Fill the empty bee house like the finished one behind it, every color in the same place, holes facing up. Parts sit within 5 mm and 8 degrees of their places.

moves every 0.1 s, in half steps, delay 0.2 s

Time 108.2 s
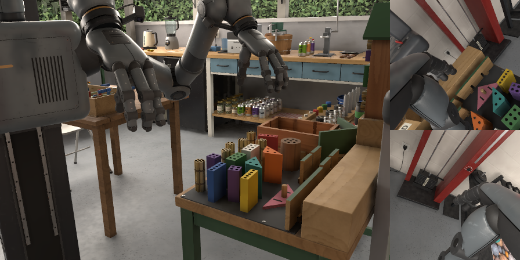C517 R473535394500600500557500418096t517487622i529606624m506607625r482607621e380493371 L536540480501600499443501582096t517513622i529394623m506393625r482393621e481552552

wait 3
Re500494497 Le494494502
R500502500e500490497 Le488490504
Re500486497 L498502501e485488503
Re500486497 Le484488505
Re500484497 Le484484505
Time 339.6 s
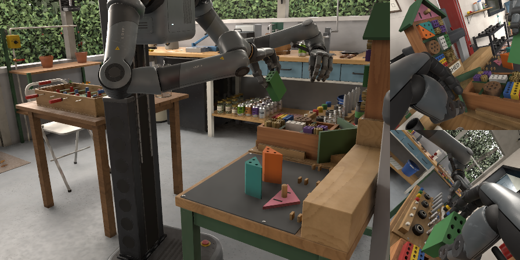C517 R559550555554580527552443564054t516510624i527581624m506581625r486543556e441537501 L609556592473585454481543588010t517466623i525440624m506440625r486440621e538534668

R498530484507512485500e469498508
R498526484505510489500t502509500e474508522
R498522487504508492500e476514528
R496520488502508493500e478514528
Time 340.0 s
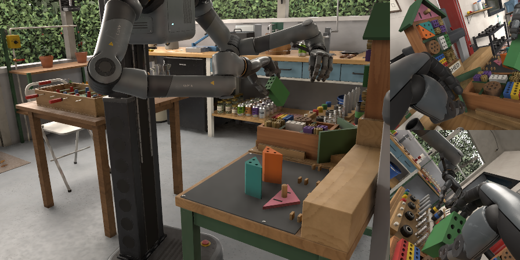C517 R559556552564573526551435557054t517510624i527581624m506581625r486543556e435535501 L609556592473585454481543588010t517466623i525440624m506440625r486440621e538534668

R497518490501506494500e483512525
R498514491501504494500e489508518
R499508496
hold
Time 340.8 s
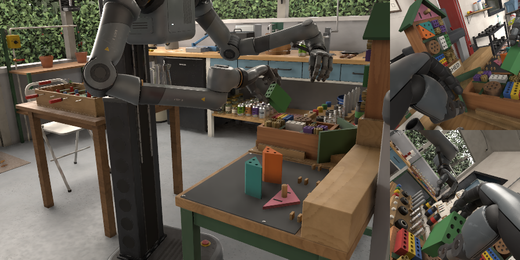C517 R559560550568570524551433554054t517510624i527581624m506581625r486543556e431538507 L609556592473585454481543588010t517466623i525440624m506440625r486440621e538534668

R500498500
R504496499
R509492496498504501500
R515490494498508504500
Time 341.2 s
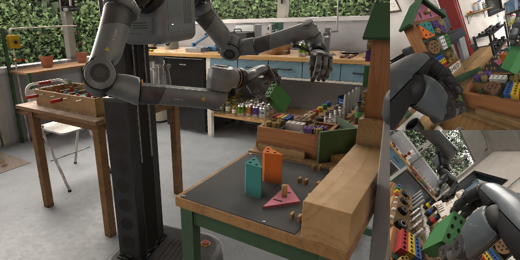C517 R559560549568570523551433554054t517510623i527581624m506581625r486543556e431538506 L609556592473585454481543588010t517466623i525440624m506440625r486440621e538534668

R518486491498510504500e524474455
R521482492500510503500e531466445
R523480488499512506500e538460440
R525480489499512506500
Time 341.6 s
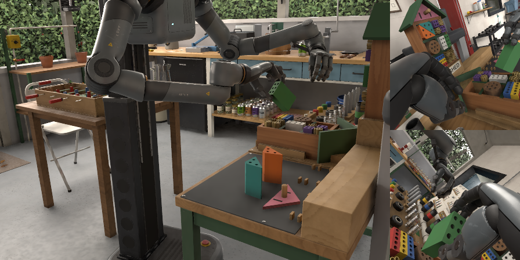C517 R564557548567572518557435550054t517510623i527581624m506581625r486543556e436533497 L609556592473585454481543588010t517466623i525440624m506440625r486440621e538534668

R525480489499512506500e548446440
R525482487499514506500e552440442
R526482481499518508500e555438450
R532476479499520508500e556442459
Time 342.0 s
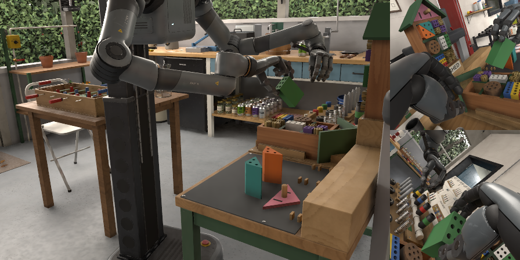C517 R570552544565575510565438544054t517510623i527581624m506581625r486543556e447521484 L609556592473585454481543588010t517466623i525440624m506440625r486440621e538534668

R538476474498526511500e560450471
R543474471498530514500e560464483
R546474468499536518500e558486497
R549478469501542522500e558514515
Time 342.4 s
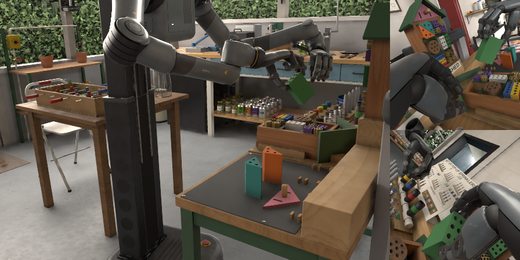C517 R577548539560580499576444532054t517510623i527581624m506581625r486543556e459511478 L609556592474585454481543588010t517466623i525440624m506440625r486440621e538534668

R547484473504544522500e558542535
R541492478505546524500e555560551
R533500484508544524500e552566564
R525508489511542522500e548562569
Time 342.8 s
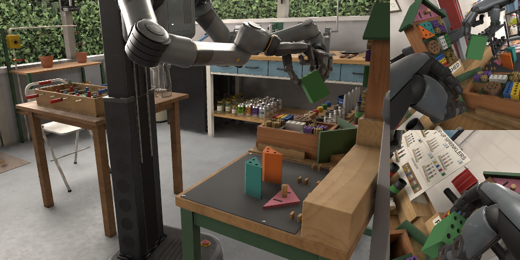C517 R587545531539590483592460500054t517510623i527581624m506581625r486543556e472518484 L609556592474585454481543588010t517466623i525440624m506440625r486440621e538534668

R519514496511542519500e548552569
R511522502513544521500e547540567
R496530501518546524500e540526555
R474538499525546527500e525514534
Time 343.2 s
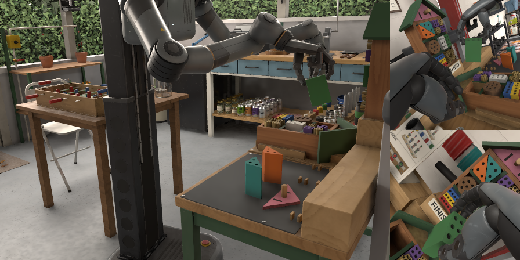C517 R589549531521596483592475471054t517510623i527581624m506581625r486543556e482528498 L609556592473585454481543588010t517466623i525440624m506440625r486440621e538534668

R452538503526540525500e504506509
R441528504524528519500e487500489
R447516502517516513500e480496483
R464506502510508507500t499508500m500496500e485496486
